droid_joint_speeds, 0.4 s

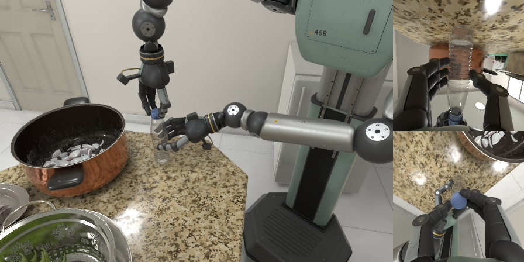R joints 121 39 -126 93 -73 22 -120, 574 -287 195, 1 0 -100, -16 -99 0, 23, tips 0 -20 144, 23 12 146, 0 20 146, -23 78 145. L joints 54 1 -97 83 17 -42 -29, 573 -284 85, 70 -63 -34, 67 75 0, 37, tips 0 28 145, 23 -24 146, 0 -26 146, -23 -26 146. Torso joints 820. Camera 960 270 610, -56 -58 -59, -71 70 -2

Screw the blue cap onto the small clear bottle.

[-0.15, 0.05, 0.25, -0.04, -0.17, -0.12, 1.62, 0.94, 0.000, 0.014, -0.008, 0.000, -0.012, -0.005, 0.000, -0.010, -0.006, 0.000, 0.000, 0.000, 0.00, 0.00, 0.00, 0.00, 0.00, 0.00, 0.00, 0.83, 0.000, 0.000, 0.000, 0.000, 0.000, 0.000, 0.000, 0.000, 0.000, 0.000, 0.000, 0.000, 0.000]
